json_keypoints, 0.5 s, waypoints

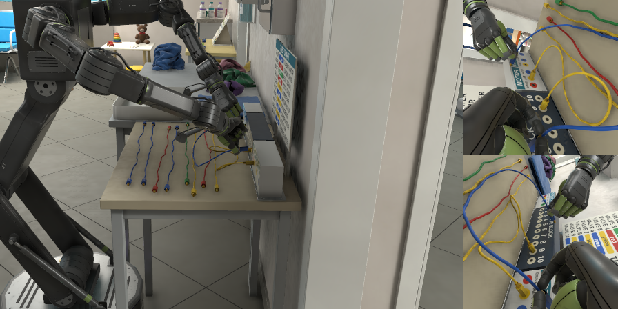R 585 -244 89, 57 16 -81, 2 98 21, 0, tips 18 36 107, 19 54 108, 7 44 67, -10 42 60, -22 41 55. L 587 -16 91, 56 0 -83, 0 100 1, 0, tips 17 -36 106, 19 -54 109, 7 -44 67, -10 -42 60, -21 -41 54. Base. Camera 469 -1667 597, 6 94 -34, 100 -5 3
{"right": {"points": [517.2, -263.0, 185.6, 585.0, -253.7, 86.5, 585.4, -234.2, 90.7], "thumb": [17.6, 35.6, 106.7], "index": [18.8, 53.8, 108.2], "middle": [6.7, 44.3, 67.2], "ring": [-9.8, 41.8, 60.4], "little": [-21.6, 40.5, 54.7]}, "left": {"points": [520.5, -16.7, 190.2, 587.3, -6.4, 90.6, 587.2, -26.4, 90.5], "thumb": [17.4, -36.0, 106.4], "index": [19.0, -54.3, 108.6], "middle": [6.8, -43.6, 67.4], "ring": [-9.8, -41.9, 59.5], "little": [-21.2, -40.7, 54.0]}, "base": [0.0, 0.0, 0.000]}

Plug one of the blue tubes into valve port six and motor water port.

{"right": {"points": [529.7, -265.6, 148.6, 587.5, -253.4, 43.7, 587.3, -233.8, 47.8], "thumb": [17.2, 38.9, 104.5], "index": [19.2, 50.8, 106.3], "middle": [6.7, 44.4, 67.1], "ring": [-9.8, 41.8, 60.0], "little": [-21.1, 40.5, 54.3]}, "left": {"points": [531.8, -17.0, 152.6, 588.6, -6.8, 46.9, 588.5, -26.8, 46.8], "thumb": [18.2, -39.1, 105.1], "index": [19.6, -51.4, 106.6], "middle": [6.8, -43.6, 67.6], "ring": [-9.9, -41.9, 58.9], "little": [-20.9, -40.8, 53.6]}}
